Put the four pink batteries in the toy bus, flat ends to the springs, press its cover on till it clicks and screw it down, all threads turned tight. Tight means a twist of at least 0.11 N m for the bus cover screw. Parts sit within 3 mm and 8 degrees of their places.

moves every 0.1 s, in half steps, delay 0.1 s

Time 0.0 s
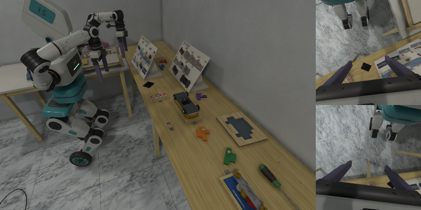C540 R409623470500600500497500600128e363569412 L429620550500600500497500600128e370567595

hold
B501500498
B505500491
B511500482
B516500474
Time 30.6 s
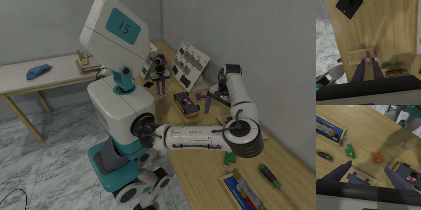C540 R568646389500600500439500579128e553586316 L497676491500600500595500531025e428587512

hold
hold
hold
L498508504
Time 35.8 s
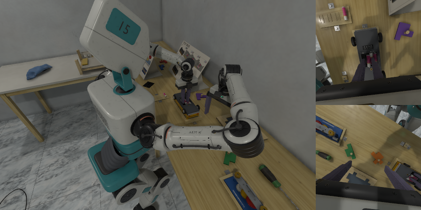C540 R568646389500600500439500579128e553586316 L537668455500600500595500532019e470585485

L500500500
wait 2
L500494500
L500490498500498500481
L503488492
L504490485
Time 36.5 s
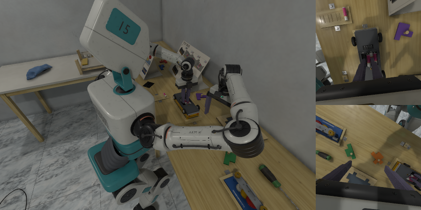C540 R568646389500600500439500579128e553586316 L537667454500600500594500533019e470585485

L506494483
L504498485500500502500
L503500492
hold
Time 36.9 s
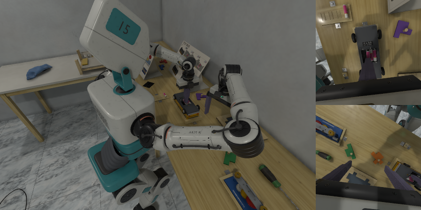C540 R568646389500600500439500579128e553586316 L538666451500600500594500533000e471584483

L498506502
L497510506
L497514508
L497516510
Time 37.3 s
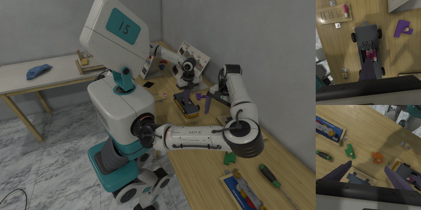C540 R568646389500600500439500579128e553586316 L538667451500600500594500533000e472585483

L497514508
L499512508
hold
hold
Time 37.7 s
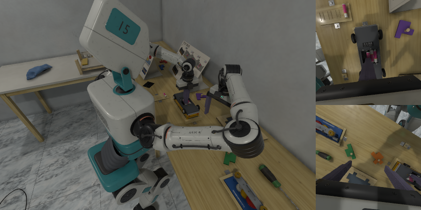C540 R568646389500600500439500579128e553586316 L538668452500600500594500533000e471585484

hold
L499504506
L499496506
L500486504
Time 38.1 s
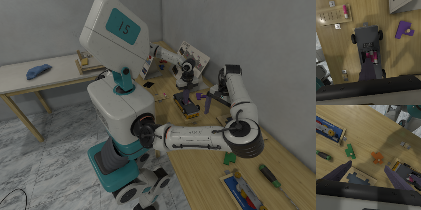C540 R568646389500600500439500579128e553587316 L538668453499600500594501533000e471585484

L498480502
L495488511
L492496521
L493500525
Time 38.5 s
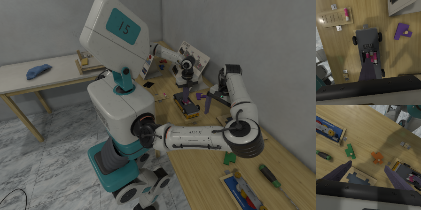C540 R568646389500600500439500579128e553586316 L537665455500600500594500533000e470584485

L493500523
L494500515
L498502504
L502506496
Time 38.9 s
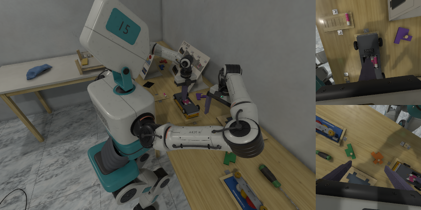C540 R568646389500600500439500579128e553586316 L535665459500600500594500533000e468584488

L503512492
L503516490
L505516489
L505512491
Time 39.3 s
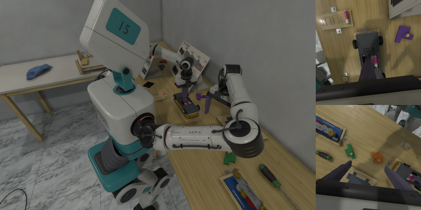C540 R568646389500600500439500579128e553586316 L536668457499600500594501533000e469585487

L503506494
hold
L500504498
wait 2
L500492498
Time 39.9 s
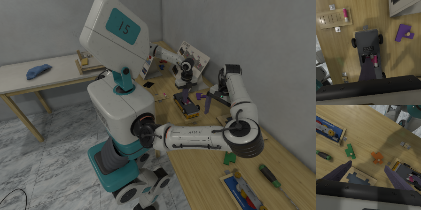C540 R568646389500600500439500579128e553586316 L537669456500600500594500533000e470586486

L498474500
L495446507
L484428520500500500525
L463442545
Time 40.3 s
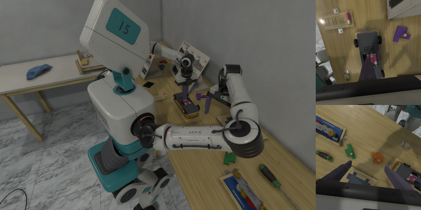C540 R568646389500600500439500579128e553586316 L536661457500600500594500533000e468583486

L441468567500502500500e431476546
L427490587
L422504594
L422526594
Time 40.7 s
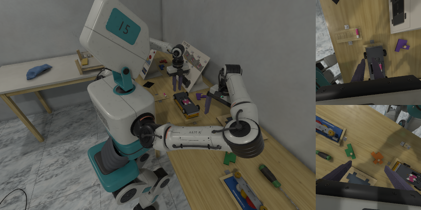C540 R568646389500600500439500579128e553586316 L523655473500600500595500532025e454578495

L425546587500502502500
L440564571
L456574553
L473566531
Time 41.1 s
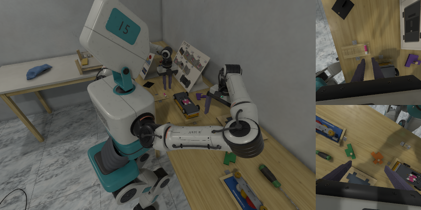C540 R568646389500600500439500579128e553587316 L508666490500600500595500531025e437584507

L488550516
L497530506
L500514502
L500504500
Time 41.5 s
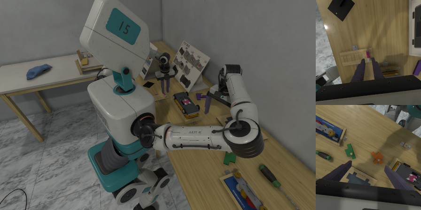C540 R568646389500600500439500579128e553586316 L505675493500600500595500531025e435589511

hold
hold
L500500500
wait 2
L498506504e500496498
L499516508
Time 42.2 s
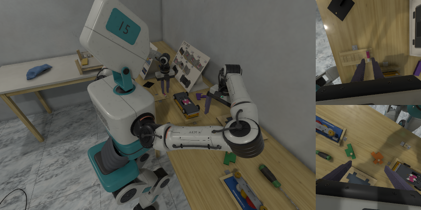C540 R568646389500600500439500579128e553586316 L505676493500600500595500532025e435589511

L499530510
L497540512500500498500
L497534508
L500520502
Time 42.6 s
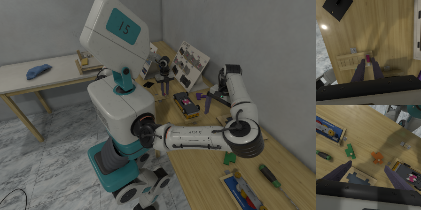C540 R568646389500600500439500579128e553586316 L505683496500600500595500532025e435591512

L500508500
hold
hold
hold
L500500500500498500475
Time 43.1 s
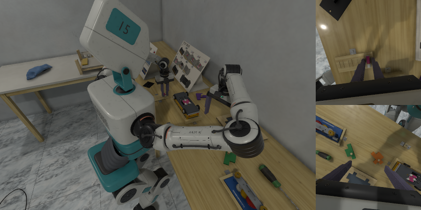C540 R568646389500600500439500579128e553586316 L505684496500600500595500531025e435592512

hold
L500500500500500500500
hold
hold
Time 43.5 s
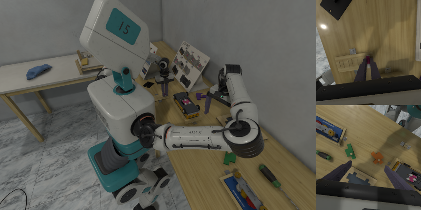C540 R568646389500600500439500579128e553586316 L505684496500600500595500532014e435592512

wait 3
L500488500
L502470498500502500500
L504440496500516500500
L507416491500536500500
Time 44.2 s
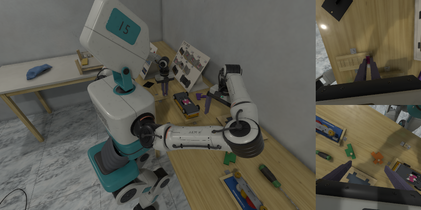C540 R568646389500600500439500579128e553586316 L505681496501600500595500531013e435591512

L516404478500562502500
L524402465500586502500
L529406454500598500500e529472476
L532416450500600500500e535474474
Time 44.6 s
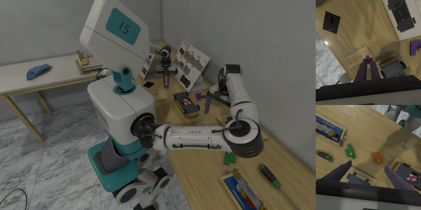C540 R568646389500600500439500579128e553586316 L508661491500600500599500487013e436586509

L534446450500600500500e542488477
L534476450500600500500
L535492452500600500500
L534498450500598500500
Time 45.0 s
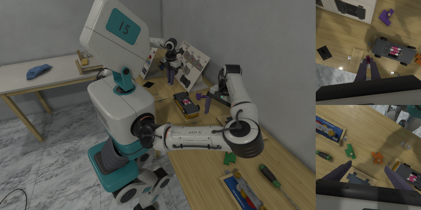C540 R568646389500600500439500579128e553587316 L515649480500600500563500422013e444583504

L534502450500598500500
L535506452500600498500
L534516450498600498500
L534530450500600500500e546522479
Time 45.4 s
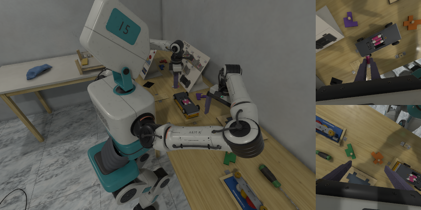C540 R568646389500600500439500579128e553586316 L523649469500600500492500400013e455586500

L535546452500600500500e546526479
L531552456500596498500
L524548463498588498500
L519538472500574500500
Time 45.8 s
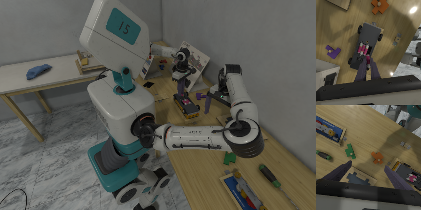C540 R568646389500600500439500579128e553586316 L530658459500600500426500432013e465593496

L512522483500548500500
L505510491500526500500
L502504498
hold
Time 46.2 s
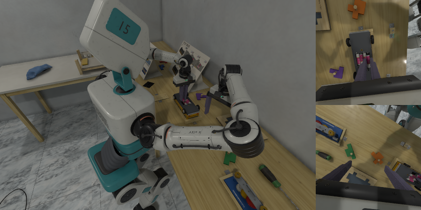C540 R568646389500600500439500579128e553586316 L533663454500600500406500466013e469597494

hold
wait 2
L500504500498500502500
L498508502497500506500
L498518502495502513500
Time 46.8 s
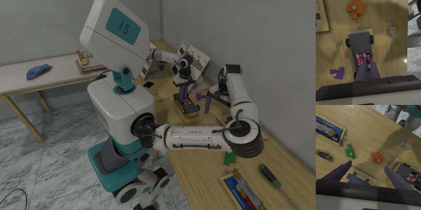C540 R568646389500600500439500579128e553586316 L533664454499600500406499467013e470598494

L498524502494502517510
L498520502495500513506
L500512502497500508500
hold
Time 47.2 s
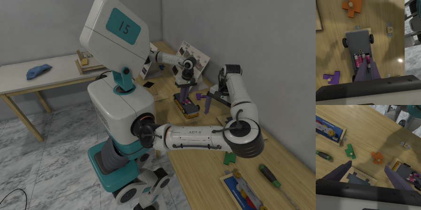C540 R568646389500600500439500579128e553586316 L533668455489599496406488468013e473601492

L500502500
hold
hold
hold
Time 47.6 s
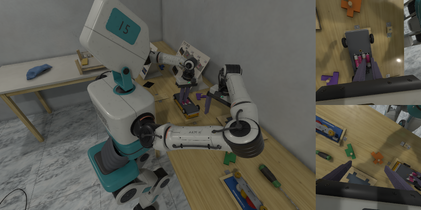C540 R568646389500600500439500579128e553586316 L533668455487599495406486468019e474602491

hold
L500496500
L500490502502500498481
L501486508503500492500
L500488514505500487500
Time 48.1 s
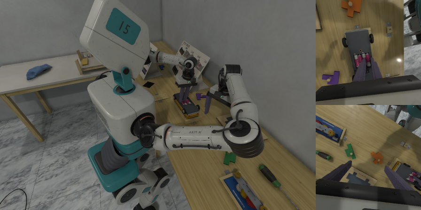C540 R568646389500600500439500579128e553586316 L533667455489599496406488468019e474601491

L498494518504500485500
L498498516504500485500
L499500510503500492500
L500502504502498496500
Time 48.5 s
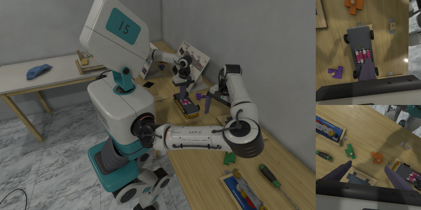C540 R568646389500600500439500579128e553586316 L533666459499600499405499468000e468599496

L502506498
L501510494500500500500
L503514490
L503516490
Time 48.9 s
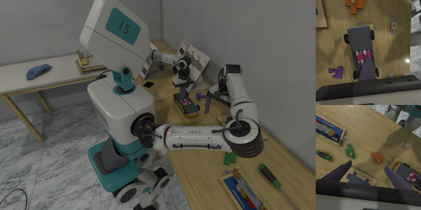C540 R568646389500600500439500579128e553586316 L533667458500600500405500468000e468600496

L503512494
L502506496
hold
hold
hold
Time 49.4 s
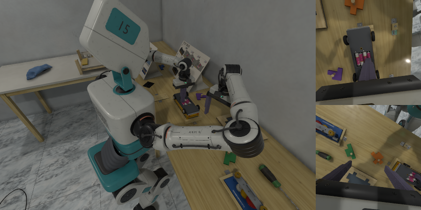C540 R568646389500600500439500579128e553586316 L533669457500600500405500467000e469600496

L502492498
L500476498500498500500
L495446507500488500500
L486428520500476500530
L465442546500456500500e454462523
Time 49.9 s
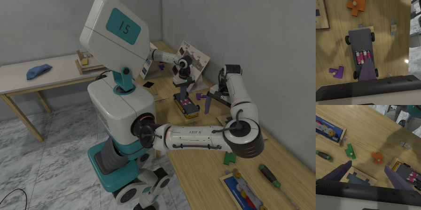C540 R568646389500600500439500579128e553586316 L533663457500600500407500464000e468598495

L444468573500436500500
L432486590498428500500
L427496599498428502500
L425500601500430502500
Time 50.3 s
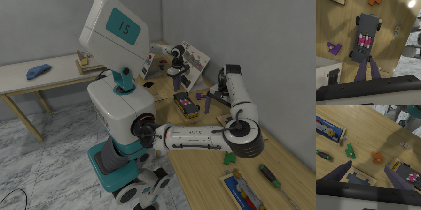C540 R568646389500600500439500579128e553586316 L522654471501600500430500428025e454592504

L423502601500430502500
L423500601500428502500e405504531
L423500601500428502500e408504523
L425500601502428502500e412512518
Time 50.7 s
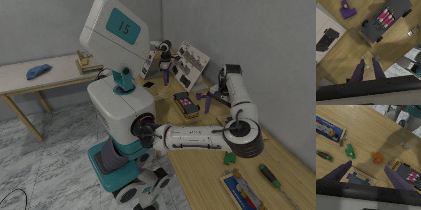C540 R568646389500600500439500579128e553587316 L505655494500600499478500402030e433594513

L423506601502428502500e417518514
L425522601500428500500e421524509
L425540601500430500500
L427560599500430502500
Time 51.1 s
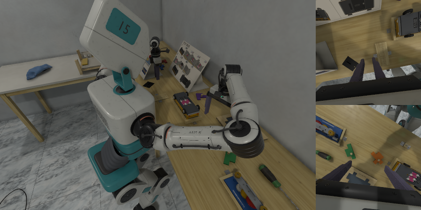C540 R568646389500600500439500579128e553587316 L489657516501600500533499406030e413598516

L432570592500430502500
L444564575502438502500
L458550555502448502500
L476530533502466500500
